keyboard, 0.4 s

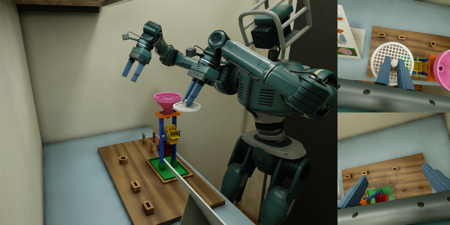R -162 193 1030, -46 85 -24, -44 1 90, 110. L 63 228 795, -48 86 -17, -34 0 94, 14. Base. Camera 588, 0 32 95, 100 0 0

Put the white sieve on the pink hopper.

L> a34 r23 w76 q4 x14
